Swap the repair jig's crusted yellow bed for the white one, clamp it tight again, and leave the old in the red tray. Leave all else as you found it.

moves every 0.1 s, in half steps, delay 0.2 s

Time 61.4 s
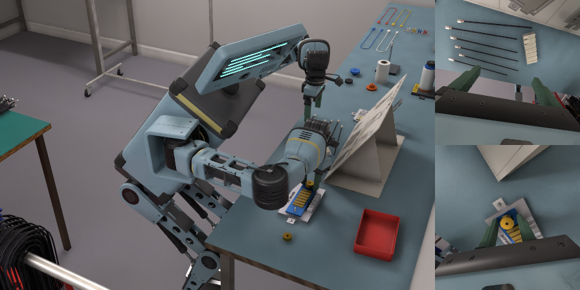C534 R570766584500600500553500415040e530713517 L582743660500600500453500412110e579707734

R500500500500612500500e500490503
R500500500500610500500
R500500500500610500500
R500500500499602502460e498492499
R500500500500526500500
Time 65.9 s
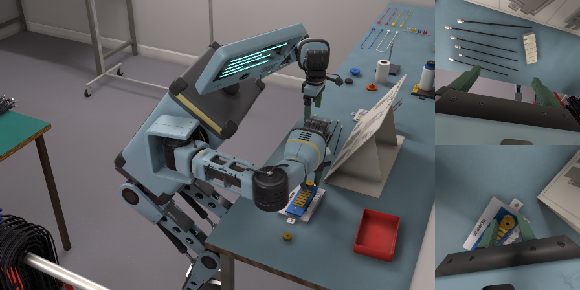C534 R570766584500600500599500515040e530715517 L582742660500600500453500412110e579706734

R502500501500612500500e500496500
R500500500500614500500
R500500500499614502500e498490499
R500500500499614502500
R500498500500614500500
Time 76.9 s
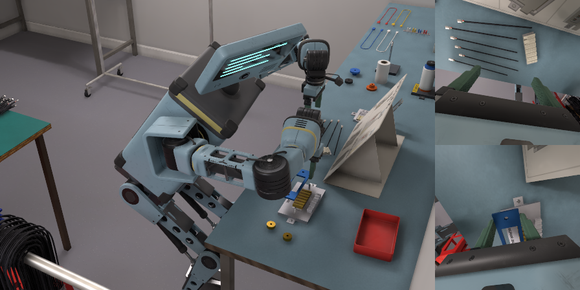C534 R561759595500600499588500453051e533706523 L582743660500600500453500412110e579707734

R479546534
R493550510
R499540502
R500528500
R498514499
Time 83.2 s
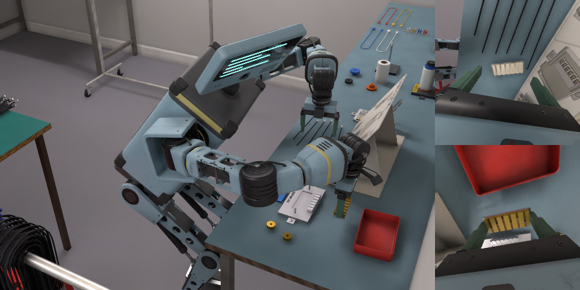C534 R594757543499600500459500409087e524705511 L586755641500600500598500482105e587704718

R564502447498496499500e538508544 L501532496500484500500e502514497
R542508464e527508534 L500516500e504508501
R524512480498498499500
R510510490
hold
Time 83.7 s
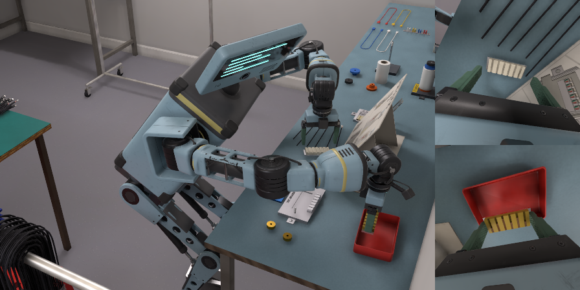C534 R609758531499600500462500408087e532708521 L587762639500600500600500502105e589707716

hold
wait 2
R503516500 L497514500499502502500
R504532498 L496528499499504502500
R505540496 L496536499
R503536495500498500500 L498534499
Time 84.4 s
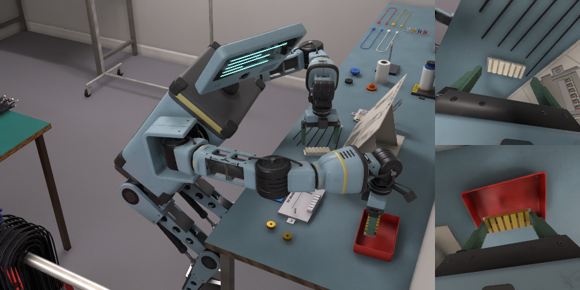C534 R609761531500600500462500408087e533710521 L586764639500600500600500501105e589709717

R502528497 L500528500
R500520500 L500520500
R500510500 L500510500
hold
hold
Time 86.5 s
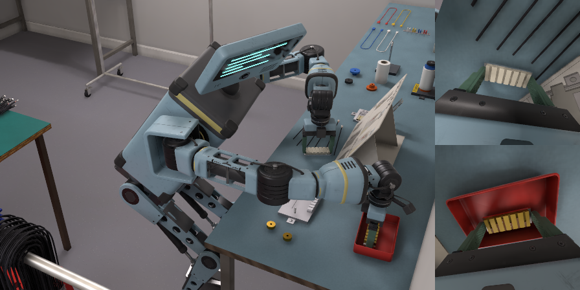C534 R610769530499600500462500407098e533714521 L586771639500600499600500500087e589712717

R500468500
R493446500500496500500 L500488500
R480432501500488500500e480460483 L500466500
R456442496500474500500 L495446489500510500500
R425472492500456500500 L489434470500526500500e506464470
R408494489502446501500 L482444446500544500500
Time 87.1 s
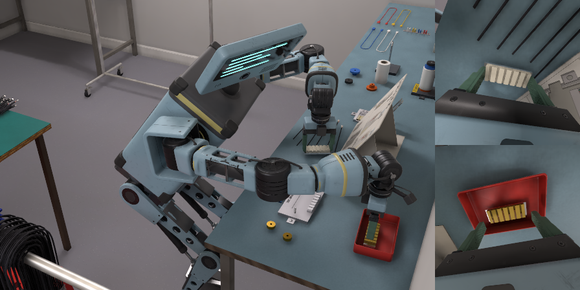C534 R607757530500600499469499405098e529706517 L586766639500600499600500499087e589709716

R400500489502442501500 L473470420501564498500
R398502492502438501500 L467492404501578498500
R399502490502438501500 L468500399500582500500e514494393
R398502489502440501500e415506450 L467500401500584500500
R396500491502440501500e412502458 L465498400498584499500
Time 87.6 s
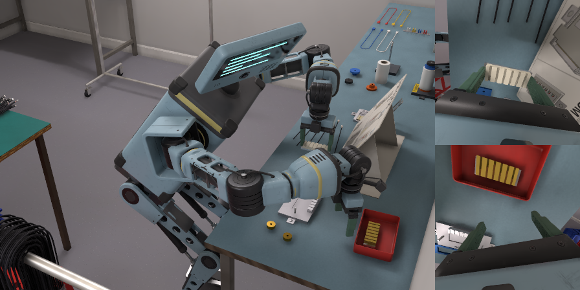C534 R581755527500600499522499402098e506707498 L579757619499600500584500446087e593704693

R398498492502438501500e412504465 L465498400498584499500
R396500491502438501500e409510470 L465500400500584500500
R401500492502442501500 L466498398500584497500
R414500493500450500500 L467498401500584497500
R431500493500460500500 L468500407498580499500
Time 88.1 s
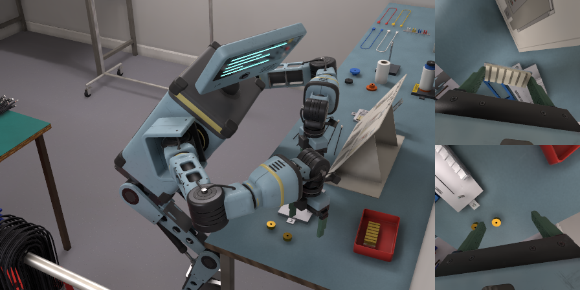C534 R553755524500600500572500430098e481709488 L570757592499600500518500402087e590705663

R452502496500472503500 L473502417498568499500
R472500498500482503500 L482508439498552499500
R488500499 L491518464500530500500
L498520486500512500500
L500510497
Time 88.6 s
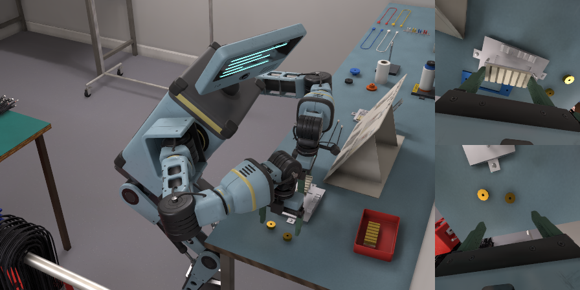C534 R538755522500600500589500454098e471711487 L563758570499600500456499410087e582708644

L500502500
hold
hold
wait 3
L498514499500504500500
L497528498
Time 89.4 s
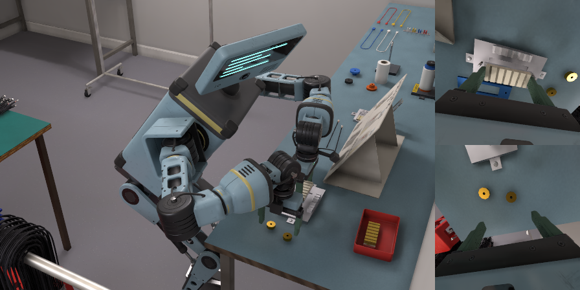C534 R538755522499600500589500454098e471711487 L563760569499600500454499411087e582709644

L498532499500502500500
L500532500
L500526500
L500518500
L500510500
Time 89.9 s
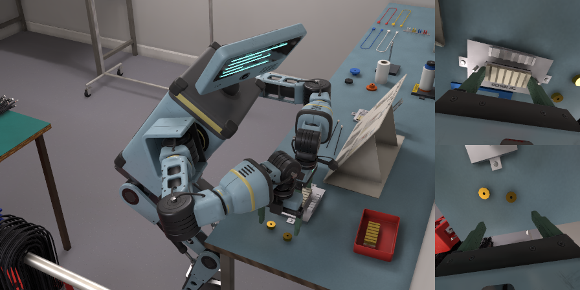C534 R538755522499600500589500454098e471711487 L562768568499600500452499412087e582713643

hold
hold
L500502500501500498510
hold
L500502500
hold
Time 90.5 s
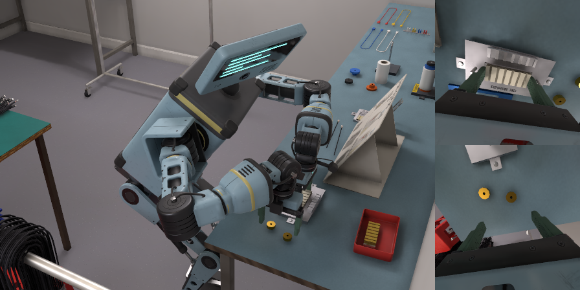C534 R538755522500600500589500454098e471711487 L562769568500600500452500412097e582714643

L500486500
L500462500
L500438500
L499420502
L500412507
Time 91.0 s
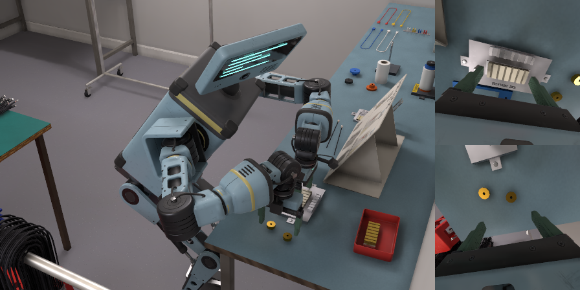C534 R538755522499600500589500454098e471711487 L562762568500600500452500412097e582710643

L502412514
R504500512500500500470 L510430541
R509502533 L518466579
R515502559 L524490605e545494600
R520502583 L524500612e540498606
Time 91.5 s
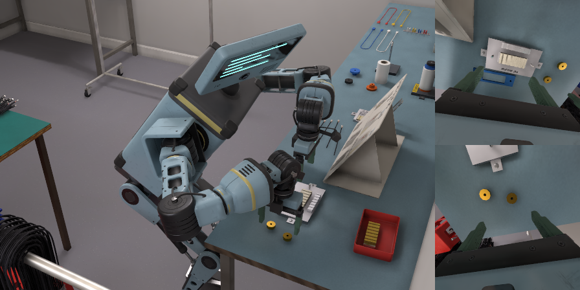C534 R539755526500600500589500454084e473711487 L564743578500600500452500412097e585700652

R523504597e581482517 L524502612
R522506601e584480523 L524502612
R522504601e589482530 L525502610
R524504602e593484538 L524502612
R525504600e593482548 L524502612
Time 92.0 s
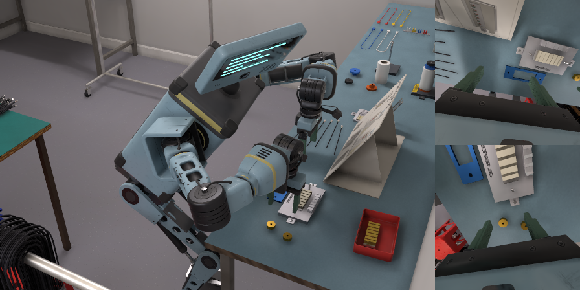C534 R545756551500600500589500454068e495706492 L571742609500600499452500412097e593701682

R524504602 L524502612
R522504601 L524502612
R524504602 L524502612
R522504601e579490575 L524502605e466516611
R522506601500500500500e575486584 L522500601e460512602
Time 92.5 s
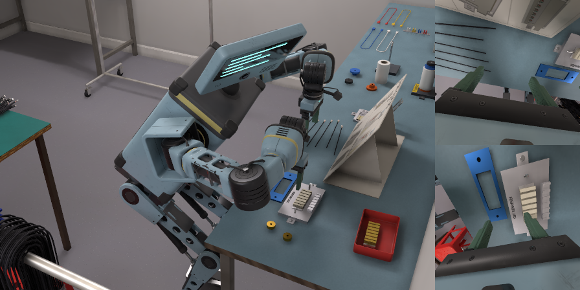C534 R551757579500600500589500454068e520703508 L577743640500600499452499412097e590706714

R521510593 L516500582e461510580
R518520579 L511500557
R512528552 L507502529
R507532525 L503500510
R503524507
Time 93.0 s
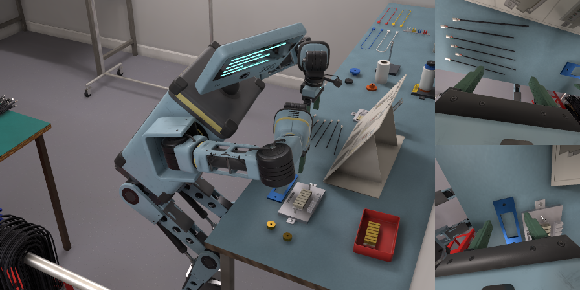C534 R555762603499600500589500454068e536703528 L581743659499600499452499412097e580709733

R500512500 L500500500
hold
hold
hold
hold
hold
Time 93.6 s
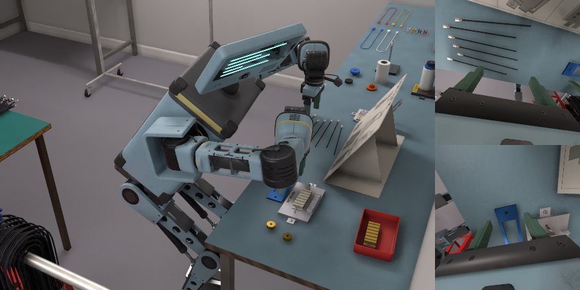C534 R556765603500600500589500454068e537705528 L581743659500600500452500412097e580709733

hold
R499516502
R499534502498500499500
R499536502
R500528500
R498516499
hold
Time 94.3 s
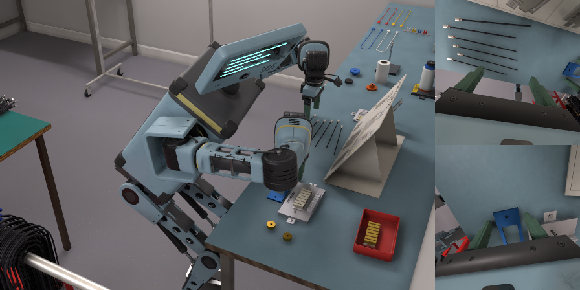C534 R556772604500600499589500454068e538708529 L581743659499600500452500412097e580709733

hold
R500500500500500500460
R500500500500500500460
R500500500500500500460
R500502500500500500460
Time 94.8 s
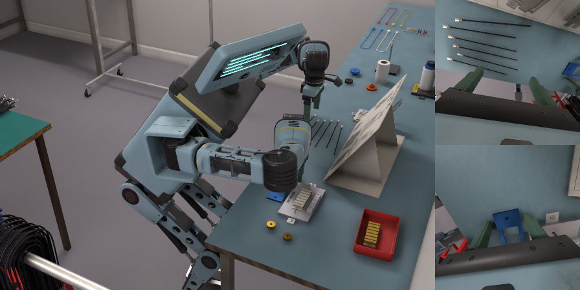C534 R555772604500600499589499454053e538709529 L581743659500600500452500412097e580709733

R500502500500500500490
R500502500500500500490
R500502500500500500490
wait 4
R500480500
R502460497e494470498
R511444484
R520440468
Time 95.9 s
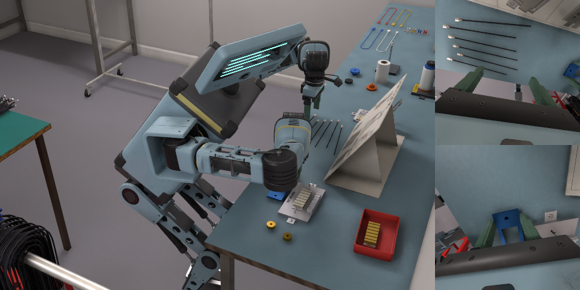C534 R556768603501600499589499454051e537706528 L581743659499600500452500412097e580709733

R535460444502502501500
R545488426
R544502426
R538502439
R526508460e487502484
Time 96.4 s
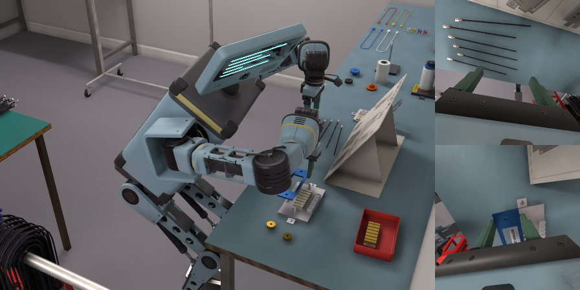C534 R565760588500600500588500453051e530704519 L581743659500600500452500412097e580709733

R512516479
R506512492 L500500500
hold
hold
hold
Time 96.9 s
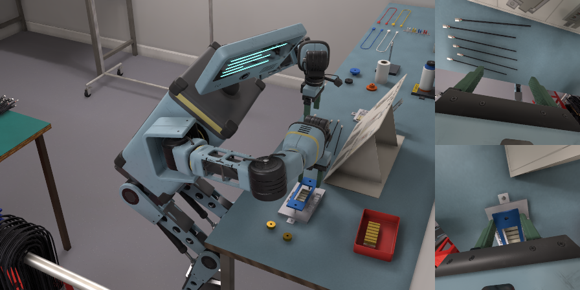C534 R569762582500600500588500453051e528705516 L581743659499600500452500412097e580709733

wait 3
R498508499499500502500
R498516499
R498520499
R500518500
R500518500
R500516500
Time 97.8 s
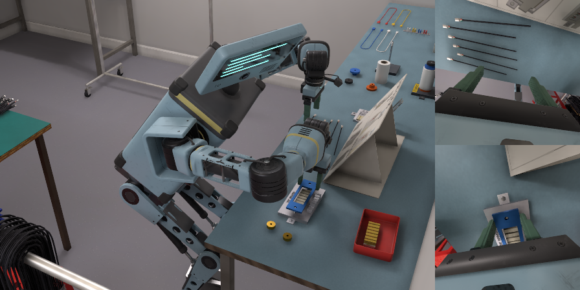C534 R569766582500600500588500453051e529707516 L581743659500600500452500412097e580709733

R500510500
hold
hold
R500500500500500500513
hold
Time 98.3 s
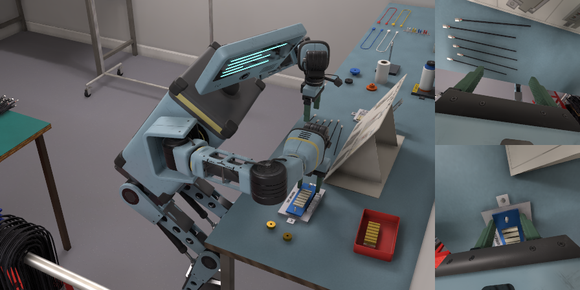C534 R569768582500600500588500453051e529709516 L581743659500600500452500412097e580709733

hold
hold
R500488500
R500466500
R486454485500490500500
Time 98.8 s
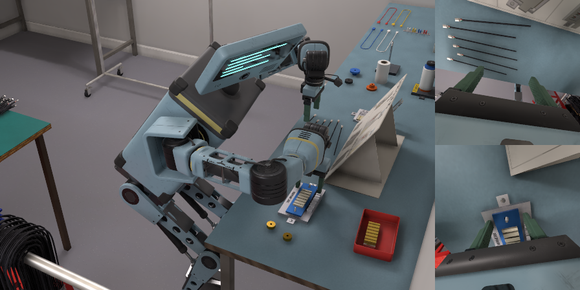C534 R569768582500600500588500453064e529708516 L581743659499600500452500412097e580709733

R463458459500470500500e460478462
R446470438500454500478e440486443
R435486425502444501500e427502437
R432498423502442501500e417512434
R431500420500440500500e409516438
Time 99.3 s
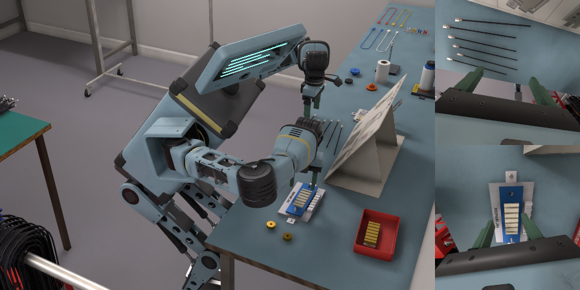C534 R558758570500600500599500483043e516705505 L581743659500600500452500412097e580709733

R431498420500440500500e403514444
R430500419499440502500
R434504427499446502500
R444512437502452501500
R460520452502464501500
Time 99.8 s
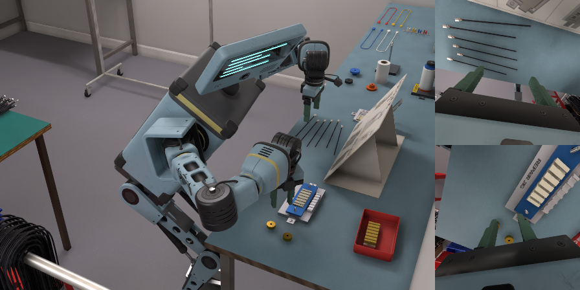C534 R540759548500600499593500538042e489710490 L581743659500600500452500412097e580709733

R480526476499482502500
R495524494
R500512500
hold
hold
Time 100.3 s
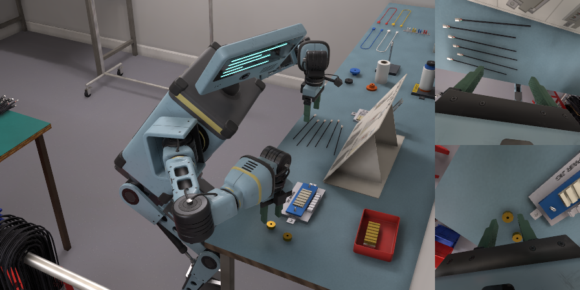C534 R534764541499600499585501553042e479714487 L581743659499600500452500412097e580709733

hold
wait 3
R502518497501486498500
R503534495501476498500
R501536496500484500500
R498528499e498506499
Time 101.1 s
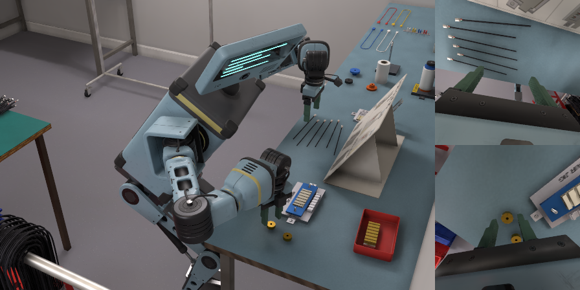C534 R535767541500600500580500560042e479715487 L581743659500600500452500412097e580709733

R500516500e498500499
Re498500499
R500500500
R500502500500500500460
R500500500500500500460
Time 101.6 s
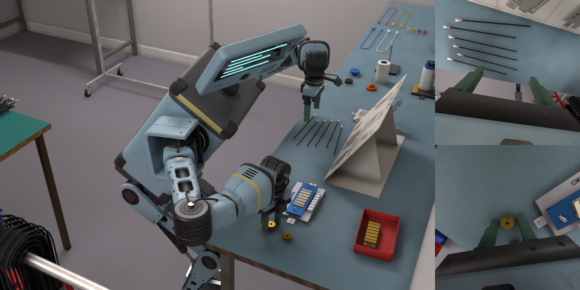C534 R535771541500600500578500562042e479716487 L581743659500600500452500412097e580709733

R500500500500500500466
hold
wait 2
R500474500
R504450505501494498500
R520442527501472498500
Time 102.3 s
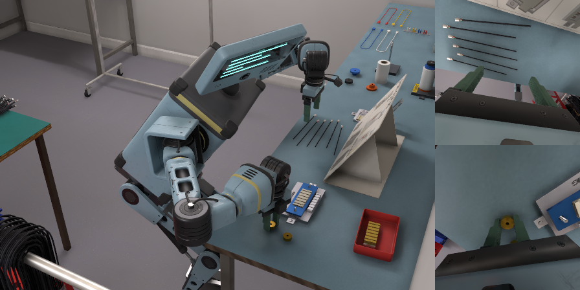C534 R535771541500600500578500562027e479716487 L581743659499600500452500412097e580710733

R542446549500448500500e573470517
R558466567499428502500e602470532
R567490579500416500500e609488540
R571500584501410498500e611498551
R571502584501410498500e605500559
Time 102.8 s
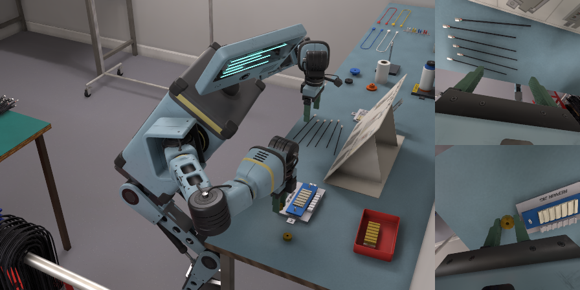C534 R545758552500600499544501590027e499709494 L582742659500600500452500412097e580709733

R571498584501410498500e596496565
R569500583501412498500e588500569
R562502573501420498500e571506562
R552504561503432500500e557508557
R535512541501456498500e535510537
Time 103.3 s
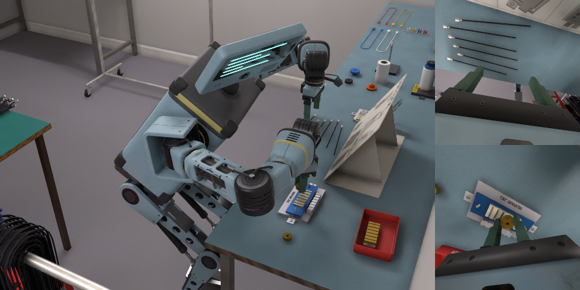C534 R564759576500600499460501592027e525710512 L581743659499600500452500412097e580709733

R518518520501476498500e518510520
R505514506
hold
hold
hold
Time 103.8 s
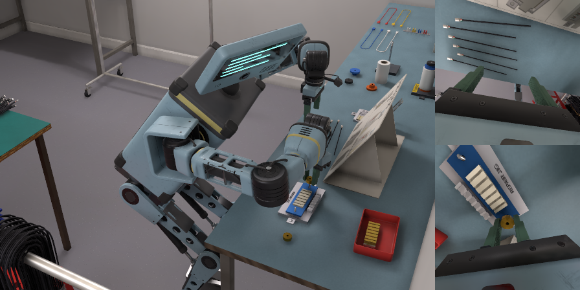C534 R570761584500600500435500576027e530712517 L581743659500600500452500412097e580709733

hold
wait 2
R504508501500482500500
R506516502500468500500
R503518500497476500500
R500516500
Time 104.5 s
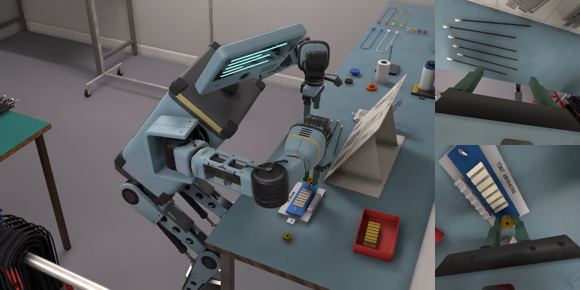C534 R571763584500600500426500567027e531713517 L581743659500600500452500412097e580709733

R500512500
hold
hold
R503500500501550498500
R503500500501600498500e498492499
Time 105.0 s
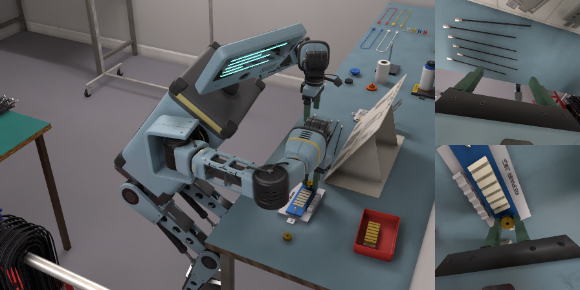C534 R570765584500600499423501564027e531714518 L581743659500600500452500412097e580709733

R503500500500616500500
R503500500500614500500
R503500500498614499500e498492499
R502500501498618499500
R502500501498618499500e500488503
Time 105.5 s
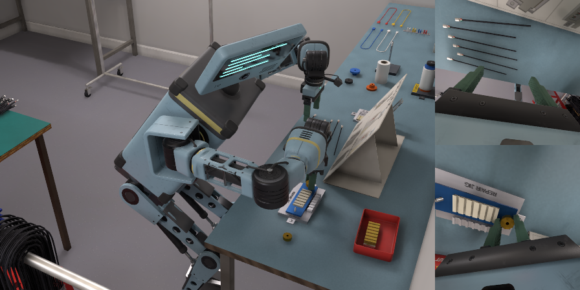C534 R570765584500600500515500599027e531713517 L581743659500600500452500412097e580709733

R502500501498616499500
R502500501497616500500
R502500501499616502500e502492504
R503500502500618500500
R503500502500618500500e500488503
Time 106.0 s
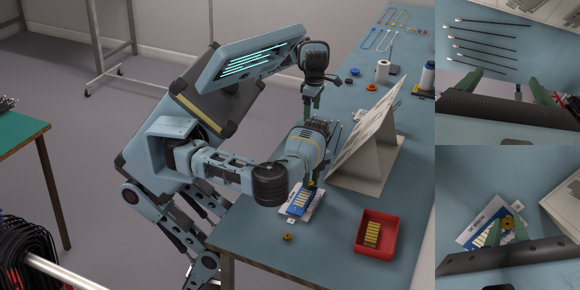C534 R570766584500600500595500531027e530711517 L581743659500600500452500412097e580709733

R503500502500616500500
R503500502498616499500e500488503
R503498502498618499500
R504498501500616500500e499486502
R506498502500616500500
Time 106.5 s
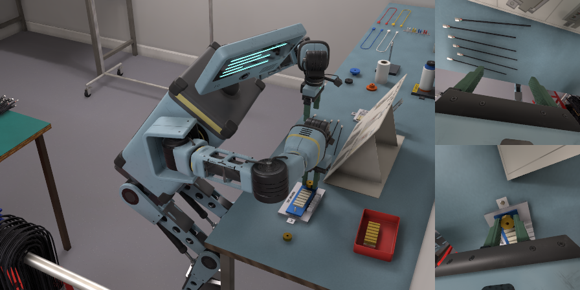C534 R570766584500600499570500428027e530708518 L581743659500600500452500412097e580709733

R506498502498618499500
R506498502500618497500e499488502
R506498502500618497500
R504498501498618499500e499484502
R504498501498616499500
